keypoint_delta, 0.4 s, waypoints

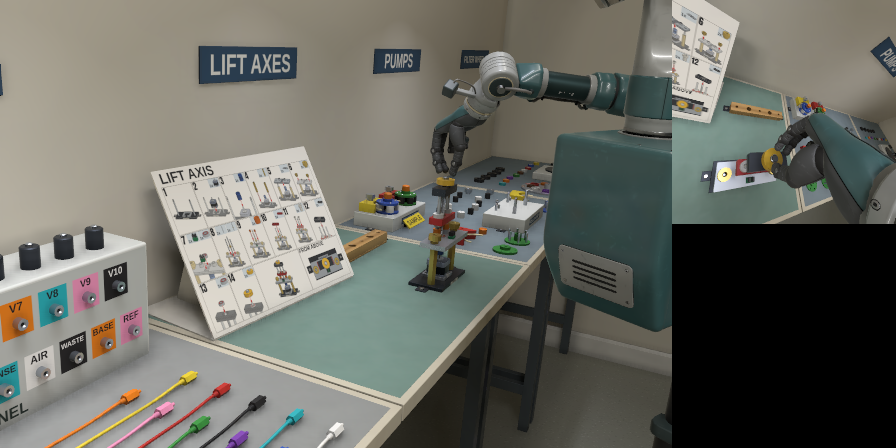R 246 257 1383, 0 100 -1, -51 1 86, 17, tips 15 29 125, 24 61 126, 6 62 126, -10 41 66, -21 39 59. Base. Camera 504, 1 27 96, 100 -5 0

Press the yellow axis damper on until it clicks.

R500500500491500515509500485t500509499i499490499m500490499l501500499 B500500500
